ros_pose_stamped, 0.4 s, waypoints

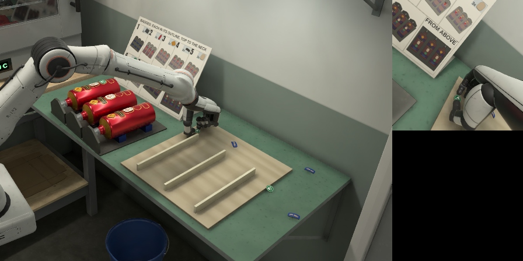R 825 -34 6, 1 1 -100, 97 23 2, 5, tips 25 47 154, 26 86 156, 9 62 104, -14 57 92, -30 56 83. Base. Camera -87 -1138 949, 53 65 -55, 80 -60 7
pose: {position: {x: 0.8245, y: -0.0343, z: 0.0065}, orientation: {x: 0.622, y: 0.783, z: 0.007, w: 0.004}}
gripper: {position: 0.0055}
thumb: {thumb_x: 0.0246, thumb_y: 0.0468, thumb_z: 0.1542}
index: {index_x: 0.0255, index_y: 0.0856, index_z: 0.1560}
middle: {middle_x: 0.0092, middle_y: 0.0615, middle_z: 0.1036}
ring: {ring_x: -0.0138, ring_y: 0.0575, ring_z: 0.0922}
little: {little_x: -0.0300, little_y: 0.0558, little_z: 0.0831}
base: {forward: 0.0000, left: 0.0000, turn_left: 0.000}

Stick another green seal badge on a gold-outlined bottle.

pose: {position: {x: 0.8242, y: -0.0348, z: 0.0065}, orientation: {x: 0.622, y: 0.783, z: 0.007, w: 0.005}}
gripper: {position: 0.0195}
thumb: {thumb_x: 0.0236, thumb_y: 0.0379, thumb_z: 0.1553}
index: {index_x: 0.0236, index_y: 0.0964, index_z: 0.1563}
middle: {middle_x: 0.0092, middle_y: 0.0615, middle_z: 0.1056}
ring: {ring_x: -0.0138, ring_y: 0.0575, ring_z: 0.0927}
little: {little_x: -0.0298, little_y: 0.0558, little_z: 0.0836}
base: {forward: 0.0000, left: 0.0001, turn_left: 0.000}
